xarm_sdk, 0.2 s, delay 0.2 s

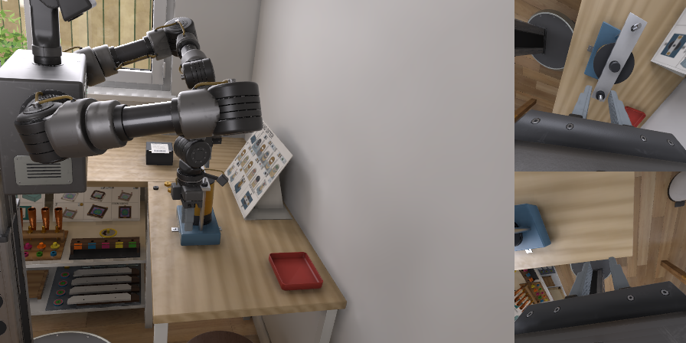R 380 -182 961, 0 0 -100, 1 -100 0, 32. L 461 53 1030, 0 0 -100, 100 10 0, 31. Base. Camera 162 -1164 1556, 35 85 -39, 94 -32 13
right.set_servo_cartesian([379.7, -181.8, 961.3, -180.0, 0.0, 0.5])
right.set_gripper_position(246)
left.set_servo_cartesian([461.1, 53.0, 1029.7, 179.8, -0.1, 95.5])
left.set_gripper_position(240)
base.move(0.0, 0.0, 0.0)

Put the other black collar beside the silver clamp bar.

right.set_servo_cartesian([380.0, -180.6, 961.4, -180.0, 0.0, 0.5])
left.set_servo_cartesian([432.9, 149.2, 1011.5, 180.0, 0.2, 96.8])
base.move(-0.1, 0.0, 0.0)
